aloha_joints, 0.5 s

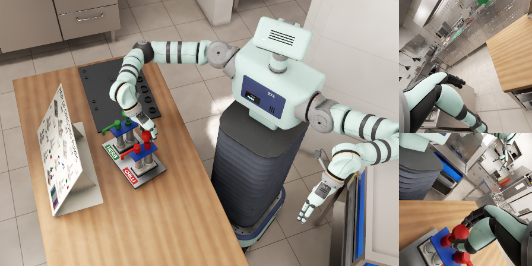R joints 59 72 -37 96 -93 98 95, 460 -254 223, 0 1 -100, -1 100 1, 34, tips 15 14 105, 17 60 105, 3 60 105. L joints 14 114 13 113 125 -80 56, 418 375 365, 0 0 -100, -100 0 0, 81, tips 13 10 103, 18 -89 104, 3 -90 105. Torso joints 288. Base. Camera 1137 425 1544, -49 -33 -81, -62 78 6
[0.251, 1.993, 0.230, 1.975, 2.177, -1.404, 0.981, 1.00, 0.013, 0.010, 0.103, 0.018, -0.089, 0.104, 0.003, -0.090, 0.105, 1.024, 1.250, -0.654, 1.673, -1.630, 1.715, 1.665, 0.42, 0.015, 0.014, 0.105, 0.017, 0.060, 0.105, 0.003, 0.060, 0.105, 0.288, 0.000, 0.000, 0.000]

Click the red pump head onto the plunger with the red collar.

[0.251, 1.992, 0.230, 1.976, 2.176, -1.405, 0.981, 1.00, 0.013, 0.010, 0.103, 0.018, -0.089, 0.104, 0.003, -0.090, 0.105, 1.082, 1.266, -0.657, 1.647, -1.621, 1.771, 1.652, 0.71, 0.014, 0.002, 0.104, 0.017, 0.076, 0.105, 0.003, 0.076, 0.105, 0.288, 0.000, 0.000, 0.000]
